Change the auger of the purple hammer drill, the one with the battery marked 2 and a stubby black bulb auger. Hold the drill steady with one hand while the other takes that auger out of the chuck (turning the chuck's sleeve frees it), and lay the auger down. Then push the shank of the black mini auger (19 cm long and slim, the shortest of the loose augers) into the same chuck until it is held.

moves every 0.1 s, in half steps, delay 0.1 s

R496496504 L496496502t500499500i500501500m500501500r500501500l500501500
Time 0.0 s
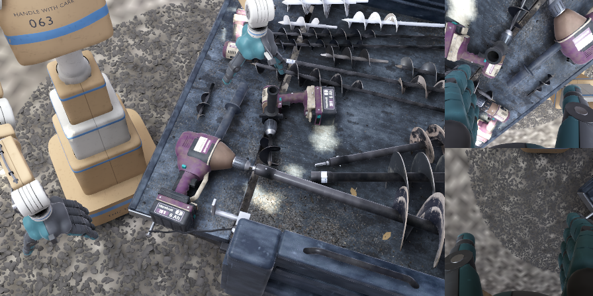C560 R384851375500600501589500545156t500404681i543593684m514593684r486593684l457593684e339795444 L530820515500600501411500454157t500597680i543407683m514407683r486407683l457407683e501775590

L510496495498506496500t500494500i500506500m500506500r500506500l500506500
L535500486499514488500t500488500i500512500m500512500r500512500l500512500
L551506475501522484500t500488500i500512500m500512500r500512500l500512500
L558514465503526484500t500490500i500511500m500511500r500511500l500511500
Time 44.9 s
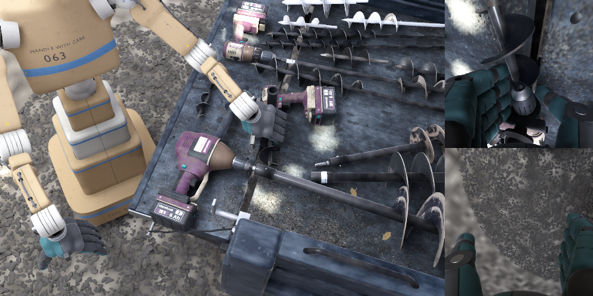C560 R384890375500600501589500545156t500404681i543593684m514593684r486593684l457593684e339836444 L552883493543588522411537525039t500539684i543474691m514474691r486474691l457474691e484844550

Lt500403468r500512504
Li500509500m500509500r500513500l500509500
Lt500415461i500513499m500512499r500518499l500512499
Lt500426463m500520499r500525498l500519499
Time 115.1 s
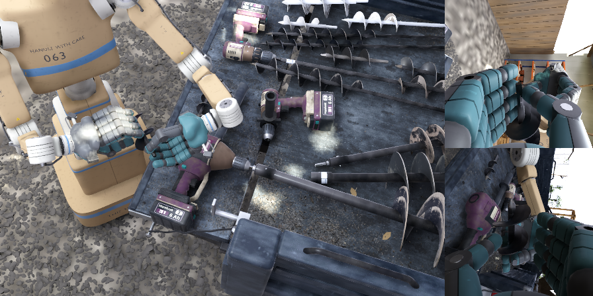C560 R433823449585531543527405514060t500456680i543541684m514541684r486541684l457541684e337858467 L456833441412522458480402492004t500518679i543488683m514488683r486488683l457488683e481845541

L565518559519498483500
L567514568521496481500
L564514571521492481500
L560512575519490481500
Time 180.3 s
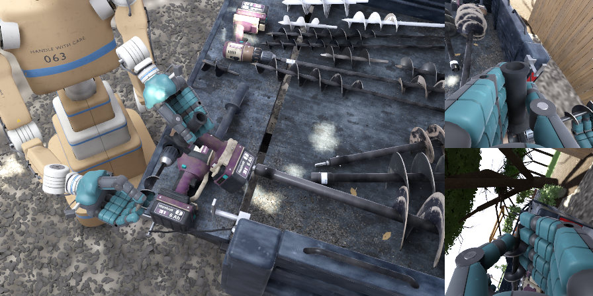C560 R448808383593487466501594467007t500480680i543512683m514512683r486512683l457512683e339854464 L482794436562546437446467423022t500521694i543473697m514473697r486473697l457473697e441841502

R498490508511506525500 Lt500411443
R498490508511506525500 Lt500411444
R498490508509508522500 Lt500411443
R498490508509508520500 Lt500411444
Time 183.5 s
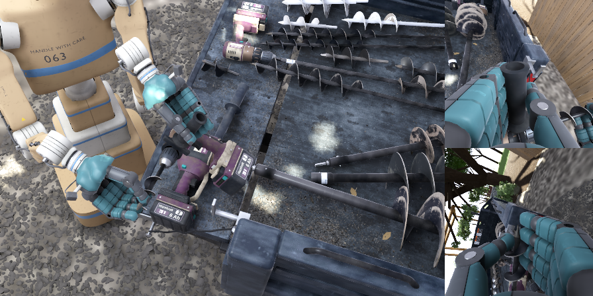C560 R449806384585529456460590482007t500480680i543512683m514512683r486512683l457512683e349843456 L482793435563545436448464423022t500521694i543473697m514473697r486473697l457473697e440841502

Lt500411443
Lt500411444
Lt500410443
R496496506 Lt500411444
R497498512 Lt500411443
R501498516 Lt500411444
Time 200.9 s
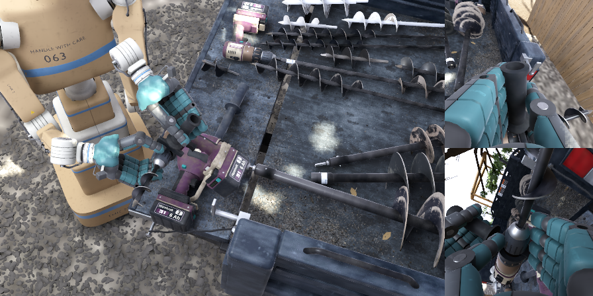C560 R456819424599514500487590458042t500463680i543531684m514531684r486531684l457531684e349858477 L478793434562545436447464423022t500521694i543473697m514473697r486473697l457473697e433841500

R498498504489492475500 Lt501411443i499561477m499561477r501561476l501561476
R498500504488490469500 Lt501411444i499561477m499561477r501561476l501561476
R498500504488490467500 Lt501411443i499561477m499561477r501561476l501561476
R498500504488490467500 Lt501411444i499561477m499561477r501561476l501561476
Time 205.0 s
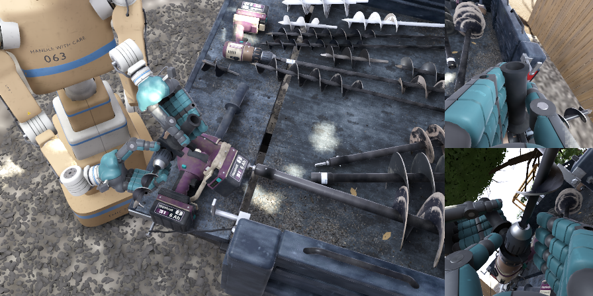C560 R457821423597478511524581447059t500456681i543541684m514541684r486541684l457541684e344862480 L478793434563545436447465423022t500521694i543473697m514473697r486473697l457473697e432841500

R496488506510508531500 Lt501411444i499561477m499561477r501561476l501561476
R496490504510508531500 Lt501411443i499561477m499561477r501561476l501561476
R496490504510508533500 Lt501411444i499561477m499561477r501561476l501561476
R498490504510508531500 Lt501411443i499561477m499561477r501561476l501561476
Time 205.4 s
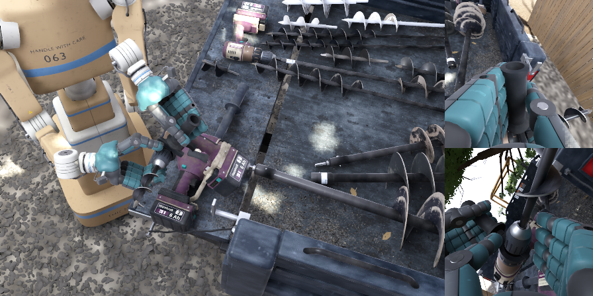C560 R457819424600501504501588453059t500456681i543541684m514541684r486541684l457541684e347860478 L478793434563545436447465423022t500521694i543473697m514473697r486473697l457473697e432841500

R496492502507506520500 Lt501411444i499561477m499561477r501561476l501561476
R496494502 Lt501411443i499561477m499561477r501561476l501561476
Lt501411444i499561477m499561477r501561476l501561476
Lt501411443i499561477m499561477r501561476l501561476
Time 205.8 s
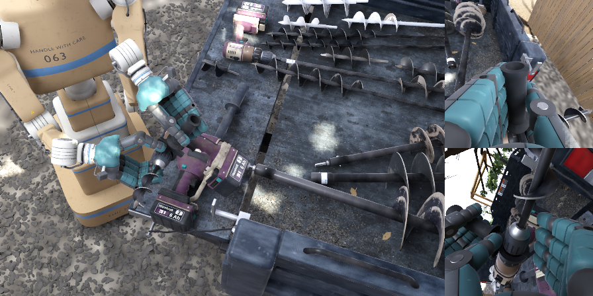C560 R457819424599514501488590457059t500456681i543541684m514541684r486541684l457541684e349858477 L478793434563545436447465423022t500521694i543473697m514473697r486473697l457473697e432841500

Rt500502500i500498500m500498500r500498500l500498500 Lt501411444i499561477m499561477r501561476l501561476
Rt500505500i500495500m500495500r500495500l500495500 Lt501411443i499561477m499561477r501561476l501561476
Rt500505500i500495500m500495500r500495500l500495500 Lt501411444i499561477m499561477r501561476l501561476
Rt500505500i500495500m500495500r500495500l500495500 Lt501411443i499561477m499561477r501561476l501561476
Rt500505500i500494500m500494500r500494500l500494500 Lt501411444i499561477m499561477r501561476l501561476
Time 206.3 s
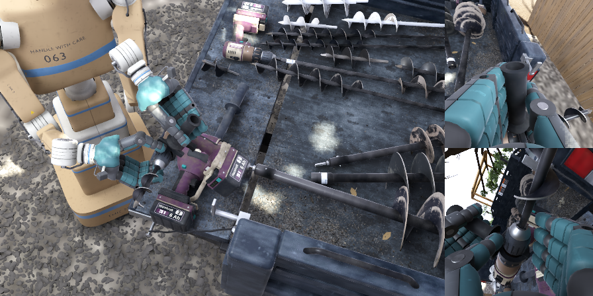C560 R457819424599514501488590457052t500459681i543537684m514537684r486537684l457537684e349858477 L478793434563545436447465423022t500521694i543473697m514473697r486473697l457473697e432841500

Rt500501500i500495500m500495500r500495500l500495500 Lt501411443i499561477m499561477r501561476l501561476
Ri500495500m500499500r500495500l500495500 Lt501411444i499561477m499561477r501561476l501561476
Ri500494500m500501500r500494500l500494500 Lt501411443i499561477m499561477r501561476l501561476
Lt501411444i499561477m499561477r501561476l501561476
Ri500494500r500494500l500494500 Lt501411443i499561477m499561477r501561476l501561476
Ri500493499r500493499l500493499 Lt501411444i499561477m499561477r501561476l501561476
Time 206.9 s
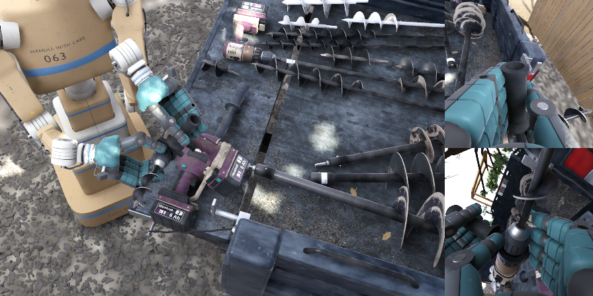C560 R456819424599514501488590457047t500459681i543531684m514531684r486531684l457531684e349858477 L478793434563545436447465423022t500521694i543473697m514473697r486473697l457473697e432841500

Lt501411443i499561477m499561477r501561476l501561476
Ri500493499r500493499l500493499 Lt501411444i499561477m499561477r501561476l501561476
Rt500501499 Lt501411443i499561477m499561477r501561476l501561476
Lt501411444i499561477m499561477r501561476l501561476
Lt501411443i499561477m499561477r501561476l501561476
Rt500501499i500493499r500493499l500493499 Lt501411444i499561477m499561477r501561476l501561476
Ri500497499r500498499l500498499 Lt501411443i499561477m499561477r501561476l501561476
Rt500507499i500496499m500496499r500496499l500496499 Lt501411444i499561477m499561477r501561476l501561476
Rt500515497i500493498m500493498r500493498l500493498 Lt501411443i499561477m499561477r501561476l501561476
Rt500521495i500490497m500490497r500490497l500490497 Lt501411444i499561477m499561477r501561476l501561476
Rm500490497 Lt501411443i499561477m499561477r501561476l501561476
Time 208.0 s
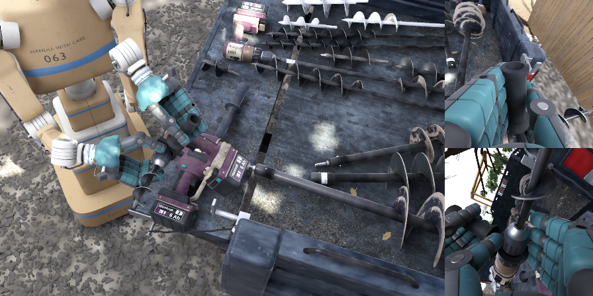C560 R456819424599514501488590458044t500459680i543529684m514530684r486529684l457529684e349858477 L478793434562545436447465423022t500521694i543473697m514473697r486473697l457473697e432841500

Lt501411444i499561477m499561477r501561476l501561476
R498494504498500500500 Lt501411443i499561477m499561477r501561476l501561476
Lt501411444i499561477m499561477r501561476l501561476
Lt501411443i499561477m499561477r501561476l501561476
Lt501411444i499561477m499561477r501561476l501561476
R496496506495496488500 Lt501411443i499561477m499561477r501561476l501561476
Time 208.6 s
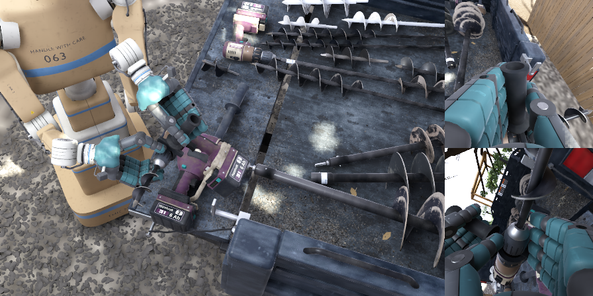C560 R457819424599514501488590458043t500460679i543529684m514529684r486529684l457529684e349858477 L478793434562545436447464423022t500521694i543473697m514473697r486473697l457473697e432841500

R498500504489492475500 Lt501411444i499561477m499561477r501561476l501561476
R498502504488490469500 Lt501411443i499561477m499561477r501561476l501561476
R498500504488490467500 Lt501411444i499561477m499561477r501561476l501561476
R498500504488492467500 Lt501411443i499561477m499561477r501561476l501561476
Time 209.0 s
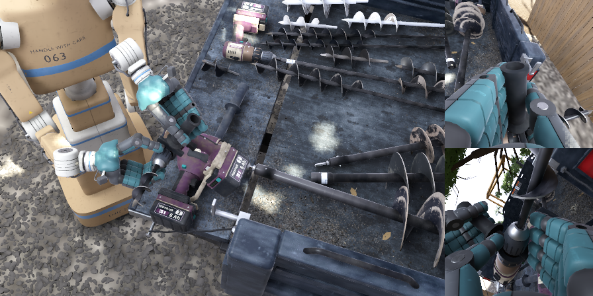C560 R457820424600494507509587452043t500460679i543529684m514529684r486529684l457529684e345861479 L478793434562545436446465423022t500521694i543473697m514473697r486473697l457473697e433841500

R498500502486492467500 Lt501411444i499561477m499561477r501561476l501561476
R498500502486490467500 Lt501411443i499561477m499561477r501561476l501561476
R498500502488490467500 Lt501411444i499561477m499561477r501561476l501561476
R498500502488492467500 Lt501411443i499561477m499561477r501561476l501561476
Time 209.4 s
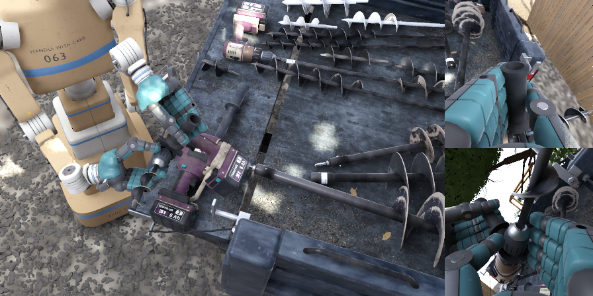C560 R457821423595473513530579447043t500460679i543529684m514529684r486529684l457529684e344861479 L478793434562546436446465423022t500521694i543473697m514473697r486473697l457473697e433841500

R500498504488492467500 Lt501411444i499561477m499561477r501561476l501561476
R500498504488492467500 Lt501411443i499561477m499561477r501561476l501561476
R500498502488492467500 Lt501411444i499561477m499561477r501561476l501561476
R500498502488492467500 Lt501411443i499561477m499561477r501561476l501561476
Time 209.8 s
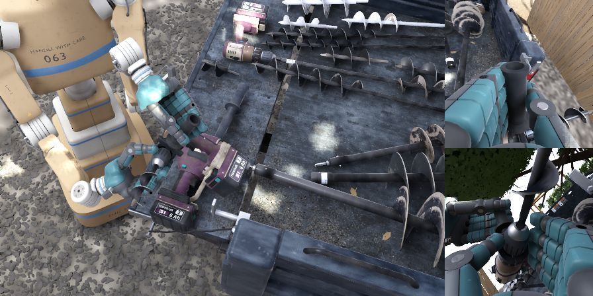C560 R458822423584450523553563444043t500460679i543529684m514529684r486529684l457529684e348856472 L478793434561546436446465423022t500521694i543473697m514473697r486473697l457473697e433841500

R498498502488492467500 Lt501411444i499561477m499561477r501561476l501561476
R494496504491494478500 Lt501411443i499561477m499561477r501561476l501561476
Lt501411444i499561477m499561477r501561476l501561476
R494490508496500498500 Lt501411443i499561477m499561477r501561476l501561476
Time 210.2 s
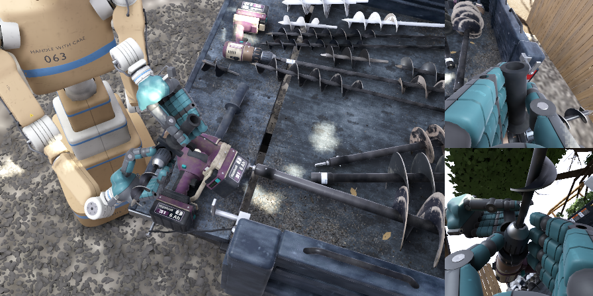C560 R458822422574439529565552444042t500461679i543529683m514529683r486529683l457529683e353849466 L478793434561545435446464424022t500521694i543473697m514473697r486473697l457473697e433841500

Rm500489498 Lt501411444i499561477m499561477r501561476l501561476
Lt501411443i499561477m499561477r501561476l501561476
Rt500514497i500492498m500491498r500492498l500492498 Lt501411444i499561477m499561477r501561476l501561476
Rt500506499i500497499m500496499r500497499l500497499 Lt501411443i499561477m499561477r501561476l501561476
Rt500499500i500501500m500501500r500501500l500501500 Lt501411444i499561477m499561477r501561476l501561476
Rt500499500i500501500m500501500r500501500l500501500 Lt501411443i499561477m499561477r501561476l501561476
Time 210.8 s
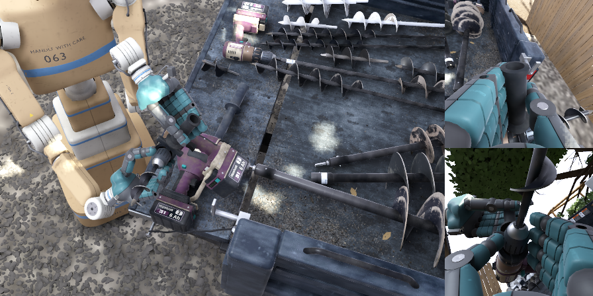C560 R458822422574439529565551444042t500461679i543529683m514529683r486529683l457529683e353848465 L478793434561545435446464424022t500521694i543473697m514473697r486473697l457473697e433841500

Rt500498500i500502500m500502500r500501500l500501500 Lt501411444i499561477m499561477r501561476l501561476
Rt500498500i500502500m500502500r500502500l500502500 Lt501411443i499561477m499561477r501561476l501561476
Rt500495500i500504500m500505500r500504500l500504500 Lt501411444i499561477m499561477r501561476l501561476
Rt500493501i500509500m500510500r500509500l500509500 Lt501411443i499561477m499561477r501561476l501561476
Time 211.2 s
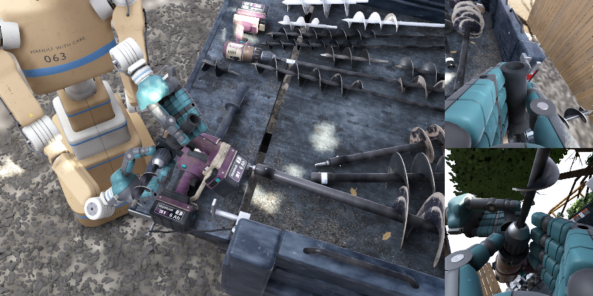C560 R458822422574439529565551443047t500459679i543532684m514532684r486532684l457532684e353848465 L478793434562546436447464423022t500521694i543473697m514473697r486473697l457473697e433841500

Rt500495501m500511500 Lt501411444i499561477m499561477r501561476l501561476
Rt500498501m500509499 Lt501411443i499561477m499561477r501561476l501561476
Rt500501501m500503500 Lt501411444i499561477m499561477r501561476l501561476
Rm500500499 Lt501411443i499561477m499561477r501561476l501561476
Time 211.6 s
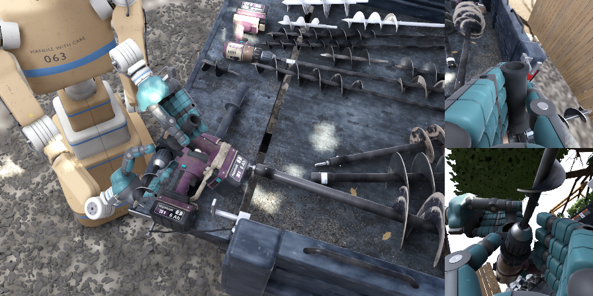C560 R458822423574439529565550443061t500454680i543541684m514541684r486541684l457541684e354849465 L478793434562545436447465423022t500521694i543473697m514473697r486473697l457473697e432841500

Rt500502500m500499500 Lt501411444i499561477m499561477r501561476l501561476
R494494506503504510500 Lt501411443i499561477m499561477r501561476l501561476
R494492506507506524500 Lt501411444i499561477m499561477r501561476l501561476
R490490507508508530500 Lt501411443i499561477m499561477r501561476l501561476
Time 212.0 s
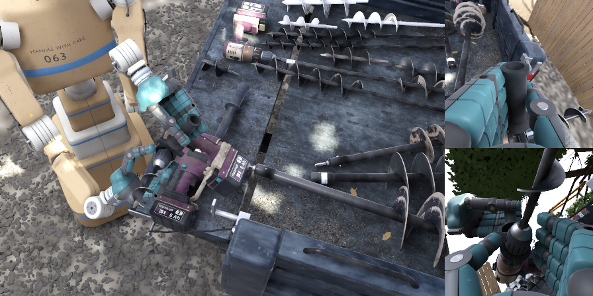C560 R458822423577443527561555443060t500456680i543541684m514541684r486541684l457541684e350853469 L478794434562545437447465423022t500521694i543473697m514473697r486473697l457473697e432841500

R490490507510510533500 Lt501411444i499561477m499561477r501561476l501561476
R492492506510510531500 Lt501411443i499561477m499561477r501561476l501561476
R494490506510508531500 Lt501411444i499561477m499561477r501561476l501561476
R494490506510508531500 Lt501411443i499561477m499561477r501561476l501561476
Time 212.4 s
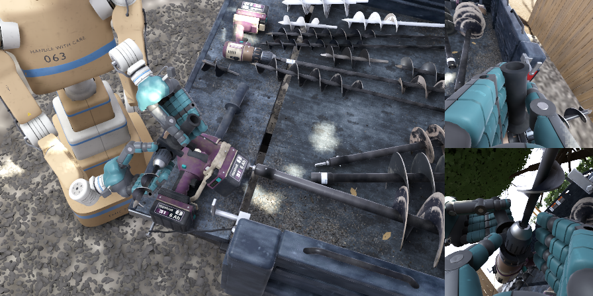C560 R457821423589459519544570444059t500456680i543541684m514541684r486541684l457541684e346859476 L478793434563545436447465423022t500521694i543473697m514473697r486473697l457473697e432841500

R494490504510510531500 Lt501411444i499561477m499561477r501561476l501561476
R494490506510510531500 Lt501411443i499561477m499561477r501561476l501561476
R494488506510508531500 Lt501411444i499561477m499561477r501561476l501561476
R496490504510508531500 Lt501411443i499561477m499561477r501561476l501561476
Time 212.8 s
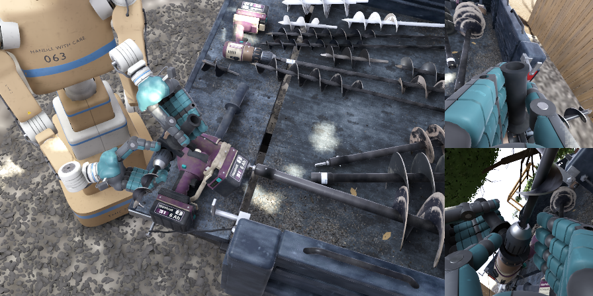C560 R457820423598481510522582448059t500456680i543541684m514541684r486541684l457541684e344861480 L478793434563545436447465423022t500521694i543473697m514473697r486473697l457473697e432841500

R498490504510508531500 Lt501411444i499561477m499561477r501561476l501561476
R496492504507506520500 Lt501411443i499561477m499561477r501561476l501561476
R496494502 Lt501411444i499561477m499561477r501561476l501561476
R496496502 Lt501411443i499561477m499561477r501561476l501561476
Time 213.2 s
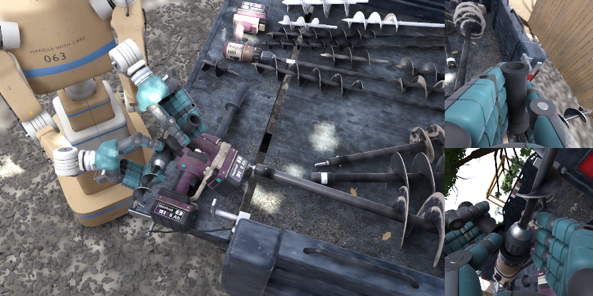C560 R457819424600501504501588453059t500456680i543541684m514541684r486541684l457541684e347860479 L478793434563545436447465423022t500521694i543473697m514473697r486473697l457473697e432841500

Lt501411444i499561477m499561477r501561476l501561476
Rt500502500i500498500m500498500r500498500l500498500 Lt501411443i499561477m499561477r501561476l501561476
Rt500505500i500495500m500495500r500495500l500495500 Lt501411444i499561477m499561477r501561476l501561476
Ri500495500m500495500r500495500l500495500 Lt501411443i499561477m499561477r501561476l501561476
Rt500505500i500495500m500495500r500495500l500495500 Lt501411444i499561477m499561477r501561476l501561476
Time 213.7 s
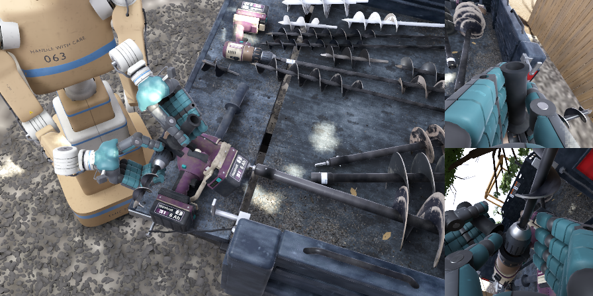C560 R457819424600501504501588453055t500458680i543538684m514538684r486538684l457538684e347860479 L478793434563545436447465423022t500521694i543473697m514473697r486473697l457473697e432841500

Rt500505500i500495500m500495500r500495500l500495500 Lt501411443i499561477m499561477r501561476l501561476
Rt500505500i500495500m500495500r500495500l500495500 Lt501411444i499561477m499561477r501561476l501561476
Rt500501500i500495500m500499500r500495500l500495500 Lt501411443i499561477m499561477r501561476l501561476
Ri500494500r500494500l500494500 Lt501411444i499561477m499561477r501561476l501561476
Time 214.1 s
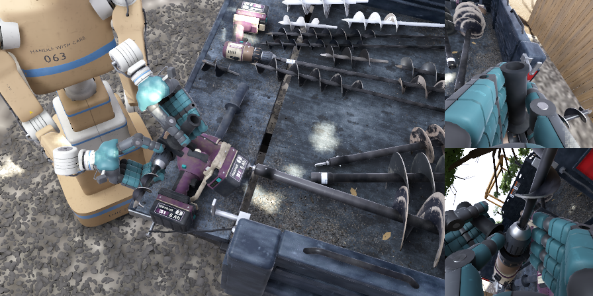C560 R457819424600501504501588453046t500460681i543532684m514532684r486532684l457532684e347860479 L478793434562545436447465423022t500521694i543473697m514473697r486473697l457473697e432841500

Lt501411443i499561477m499561477r501561476l501561476
Ri500494500r500494500l500494500 Lt501411444i499561477m499561477r501561476l501561476
Ri500494499r500494499l500494499 Lt501411443i499561477m499561477r501561476l501561476
Ri500493499m500503499r500493499l500493499 Lt501411444i499561477m499561477r501561476l501561476
Rt500501499 Lt501411443i499561477m499561477r501561476l501561476
Lt501411444i499561477m499561477r501561476l501561476
Rt500501500 Lt501411443i499561477m499561477r501561476l501561476
Rt500501500 Lt501411444i499561477m499561477r501561476l501561476
Lt501411443i499561477m499561477r501561476l501561476
Rt500501500 Lt501411444i499561477m499561477r501561476l501561476
Lt501411443i499561477m499561477r501561476l501561476
Lt501411444i499561477m499561477r501561476l501561476
